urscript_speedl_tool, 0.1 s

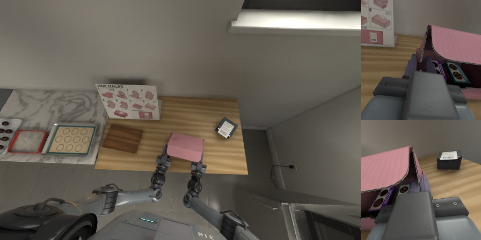R 140 870 102, 25 7 97, 97 1 -25, 6. L -81 870 139, 26 11 96, 97 1 -26, 24. Base. Head 12 69. Camera 974, 0 93 36, 100 0 0

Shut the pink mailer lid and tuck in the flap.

speedl(in_tool([0.000, 0.000, 0.000, 0.00, 0.00, 0.00]), a=5) # right
rq_move(243) # right
speedl(in_tool([0.007, -0.015, -0.170, -0.34, -0.45, 0.36]), a=5) # left
rq_move(189) # left
set_base([0.000, 0.000, 0.00])
set_head([0.00, 0.00])
